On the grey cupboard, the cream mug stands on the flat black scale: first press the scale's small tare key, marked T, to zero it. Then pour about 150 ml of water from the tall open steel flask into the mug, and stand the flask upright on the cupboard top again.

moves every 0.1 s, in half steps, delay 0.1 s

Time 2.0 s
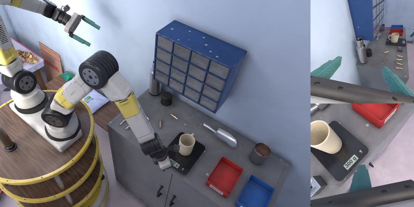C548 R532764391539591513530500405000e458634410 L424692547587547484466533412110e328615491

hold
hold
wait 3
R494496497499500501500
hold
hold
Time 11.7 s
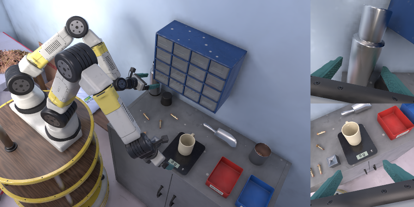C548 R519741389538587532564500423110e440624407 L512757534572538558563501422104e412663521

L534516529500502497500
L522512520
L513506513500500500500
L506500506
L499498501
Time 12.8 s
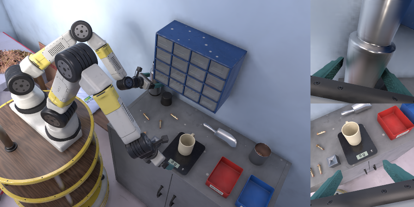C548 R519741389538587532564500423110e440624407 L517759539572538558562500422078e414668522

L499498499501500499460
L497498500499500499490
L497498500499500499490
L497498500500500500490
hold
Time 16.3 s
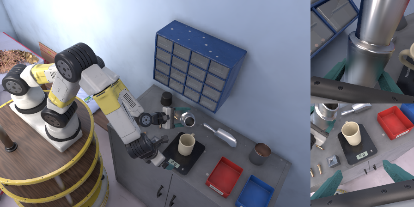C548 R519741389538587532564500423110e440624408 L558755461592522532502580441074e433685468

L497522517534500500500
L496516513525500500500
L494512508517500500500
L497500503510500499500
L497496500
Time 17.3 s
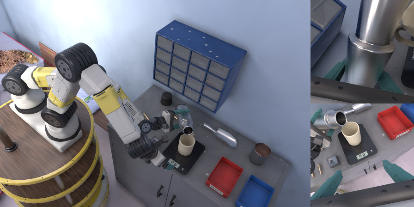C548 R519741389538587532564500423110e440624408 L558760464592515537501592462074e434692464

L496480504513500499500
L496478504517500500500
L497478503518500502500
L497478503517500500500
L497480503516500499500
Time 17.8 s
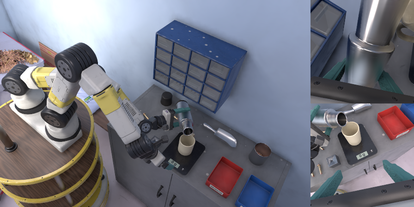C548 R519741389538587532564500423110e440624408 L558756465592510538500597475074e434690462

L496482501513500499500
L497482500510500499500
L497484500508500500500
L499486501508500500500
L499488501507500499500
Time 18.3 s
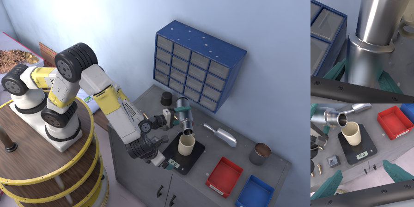C548 R519741389538587532564500423110e440624408 L558753465592507539500599483074e434690460

L497490500504500499500
L496490499503500500500
L497492500503500500500
L497494500
hold
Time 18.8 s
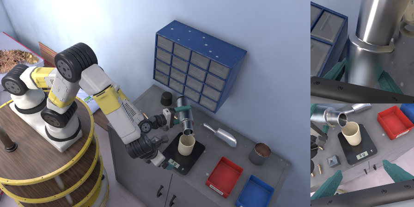C548 R519741389538587532564500423110e440624408 L558752466592505539500599486074e433690460

hold
hold
hold
L497494500
hold
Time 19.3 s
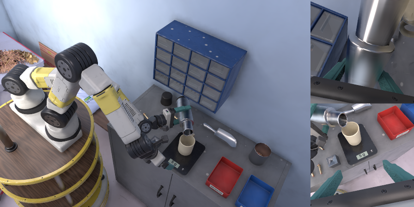C548 R519741389538587532564500423110e440624408 L558752465592505539500599486074e433689460

hold
hold
hold
hold
hold
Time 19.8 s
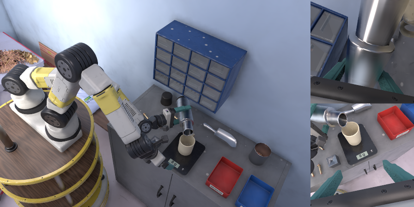C548 R519741389538587532564500423110e440624408 L558752465592505539500599486074e433689460

hold
hold
hold
hold
hold
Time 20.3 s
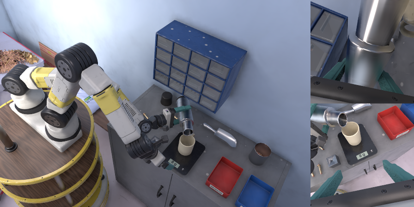C548 R519741389538587532564500423110e440624408 L558752465592505539500599486074e433689460

hold
L497492500
L497492500503500500500
L496492499
L496492499504500499500
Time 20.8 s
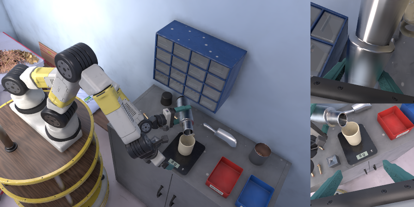C548 R519741389538587532564500423110e440624408 L558752465592505539500599487074e433689460

L497490500504500499500
L497490500506500500500
L497490500
L496490499503500500500
L497490500506500500500
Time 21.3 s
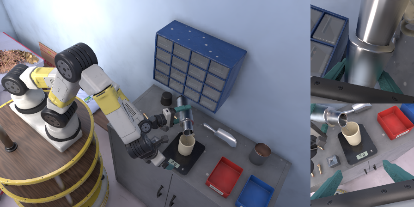C548 R519741389538587532564500423110e440624408 L558750465592504539500600490074e433689459

L497490500
L497492500504500499500
hold
L496492499503500500500
L497490500503500500500
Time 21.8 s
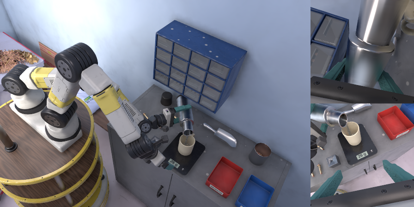C548 R519741389538587532564500423110e440624408 L558749465592502539500600494074e433689459

L497492500
L497496500
hold
hold
hold
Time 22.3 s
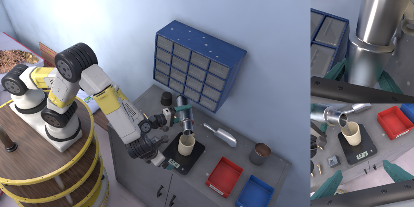C548 R519741389538587532564500423110e440624408 L558749465592502539500600494074e433689459

hold
hold
hold
hold
hold
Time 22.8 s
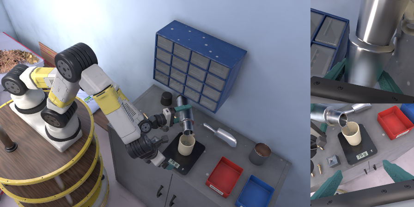C548 R519741389538587532564500423110e440624408 L558749465592502539500600494074e433689459

hold
hold
hold
hold
hold
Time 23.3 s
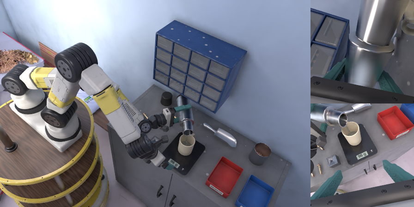C548 R519741389538587532564500423110e440624408 L558749465592502539500600494074e433689459

hold
hold
hold
hold
hold
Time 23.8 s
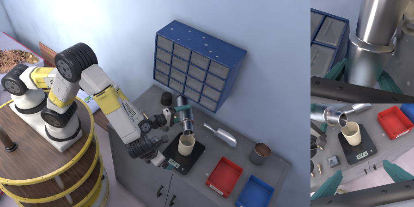C548 R519741389538587532564500423110e440624408 L558749465592502539500600494074e433689459

hold
hold
hold
hold
hold
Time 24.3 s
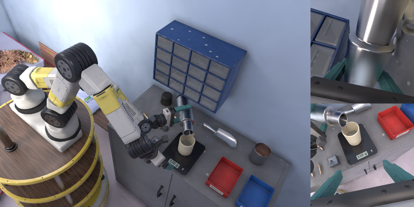C548 R519741389538587532564500423110e440624408 L558749465592502539500600494074e433689459

hold
hold
hold
hold
hold
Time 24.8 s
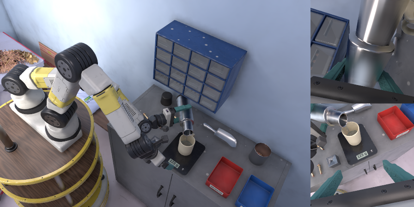C548 R519741389538587532564500423110e440624408 L558749465592502539500600494074e433689459

hold
hold
hold
hold
hold
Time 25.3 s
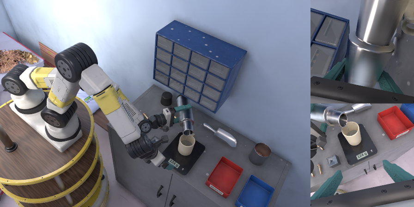C548 R519741389538587532564500423110e440624408 L558749465592502539500600494074e433689459

hold
hold
hold
L497494500503500500500
hold
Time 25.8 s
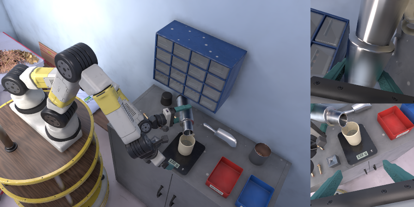C548 R519741389538587532564500423110e440624408 L558749465592502539500600495074e433689459

hold
L497494500
hold
hold
hold
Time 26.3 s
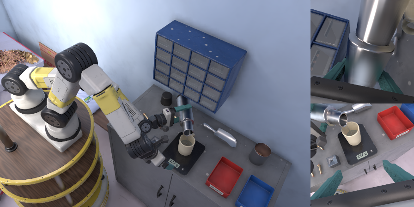C548 R519741389538587532564500423110e440624408 L558749465592502539500600495074e433688459

hold
hold
hold
L496496499
L496504499494500500500
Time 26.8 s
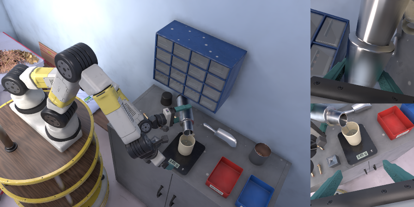C548 R519741389538587532564500423110e440624408 L558749465592502539500600495074e433688459

L497512500486500500500
L499522501476500498500
L497530500470500498500
L496534496466500500500
L496528493465500498500
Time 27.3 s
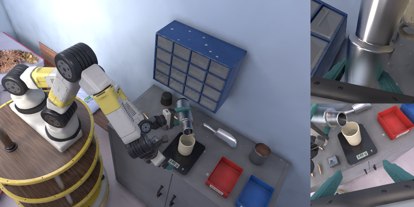C548 R519741389538587532564500423110e440624408 L558757465592512538500595468074e434690463

L497512489465500498500e500498511
L497494489466500500500
L496476484466500500500
L496468484466500500500
L493464487467500498500
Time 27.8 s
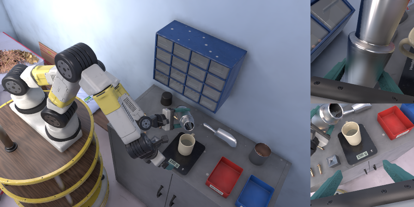C548 R519741389538587532564500423110e440624408 L558755462592523532501580440074e433684468

L487466493467498498500
L463476514469494497500
L437486533472490494500
L420494550475488494500
L414498555475486494500
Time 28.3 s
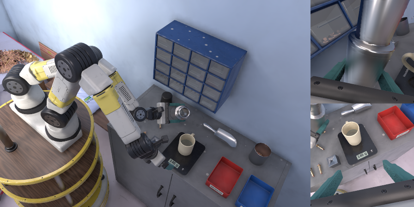C548 R519741389538587532564500423110e440624408 L544751469591529531510557418074e429672480

L411498558476484493500
L410500560476484493500
L410500560473484493500e474466551
L410500560473484493500e471468551
L410498557475486494500e470472552
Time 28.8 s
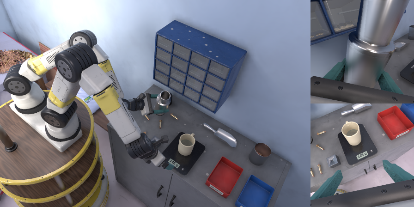C548 R519741389538587532564500423110e440624407 L520751484588532536525533409074e421661495

L410500557475486494500e468474553
L410500560475484494500
L413500562475484494500
L424500571476482493500
L442502581477480494500
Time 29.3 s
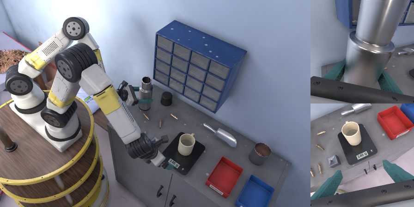C548 R519741389538587532564500423110e440624407 L498752502584536540540508409074e411655511

L476504585482480495500
L509504586489482497500
L533504580496484499500
L546502573500486500500e510520510
L550502571501486499500e515522504
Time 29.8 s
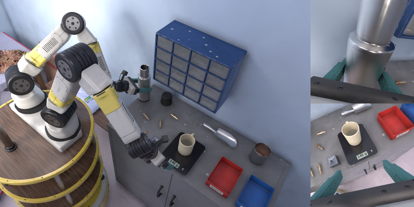C548 R519741389538587532564500423110e440624407 L503754522578538549553500415074e408657520

L549500564500488500500
L528500540500492500500
hold
hold
hold
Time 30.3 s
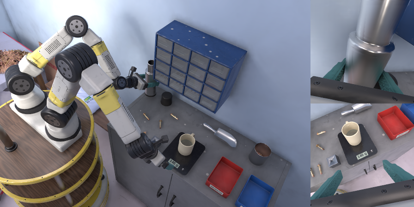C548 R519741389538587532564500423110e440624407 L510754531575537554558500419074e410661521

hold
hold
hold
L499496499
hold
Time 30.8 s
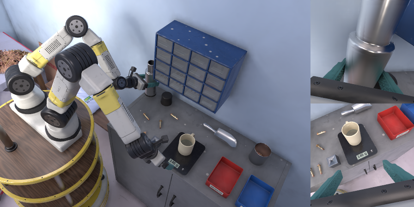C548 R519741389538587532564500423110e440624407 L510754531575537554558500419074e410661521

hold
hold
hold
hold
hold
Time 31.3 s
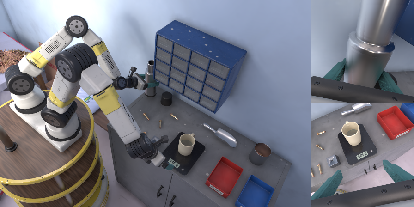C548 R519741389538587532564500423110e440624407 L510754531575537554558500419074e410661521

L500498503
L515498524500496500500
L531502543500492500500
L525508537
L511514517500496500500
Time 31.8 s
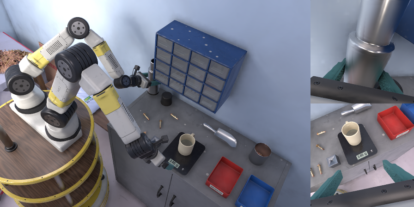C548 R519741389538587532564500423110e440624407 L516756538573538557561500421074e412664522

L501514507
L497514500
hold
L497498500
hold
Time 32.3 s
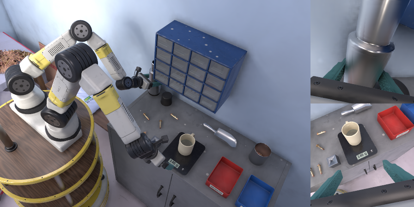C548 R519741389538587532564500423110e440624407 L516759539572538558562501422074e413667522

hold
L497500500499500499528
hold
L499500499500500500500
hold
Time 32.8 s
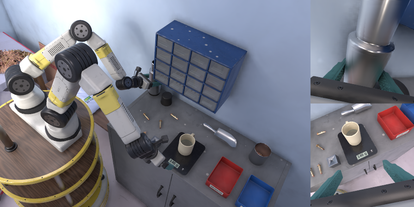C548 R519741389538587532564500423110e440624407 L516759539572538558562501422090e414667522

hold
hold
L492496497
L485492490
L471484478
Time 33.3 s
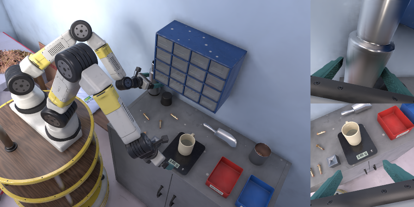C548 R519741389538587532564500423110e440624407 L514759537572538558562500422102e413667522

L455476465
L441468454
L431464447
L430464448500500500503
L437466452e481458474
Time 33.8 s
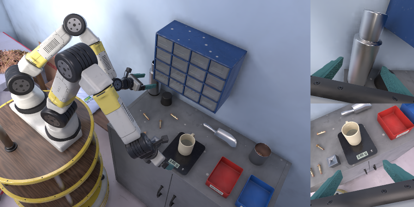C548 R519741389538587532564500423110e440624407 L498750524573538557562500421102e407655519

L450474460
L465482473
L480490488
hold
hold
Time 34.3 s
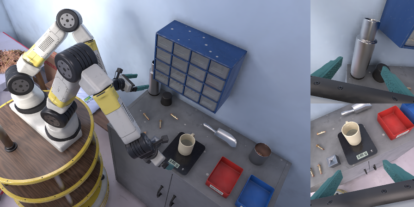C548 R519741389538587532564500423110e440624407 L492747519573538558562500422105e404650515

hold
L496500499
hold
hold
hold
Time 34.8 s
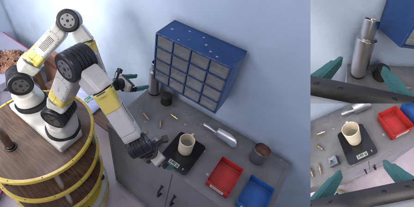C548 R519741389538587532564500423110e440624407 L492747519573538558562500422105e405650515

hold
hold
hold
hold
hold
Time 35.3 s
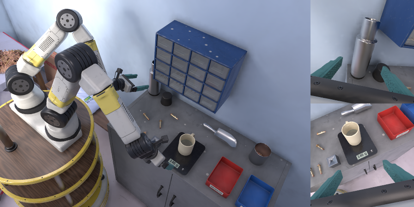C548 R519741389538587532564500423110e440624407 L492747519573538558562500422105e405650515

hold
hold
hold
hold
hold
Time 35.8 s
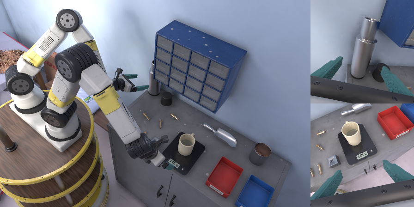C548 R519741389538587532564500423110e440624407 L492747519573538558562500422105e405650515

hold
hold
hold
hold
hold
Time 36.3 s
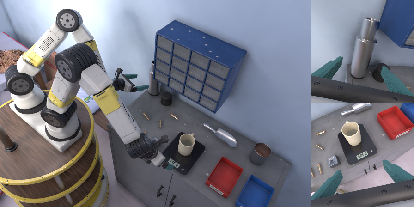C548 R519741389538587532564500423110e440624407 L492747519573538558562500422105e405650515

done
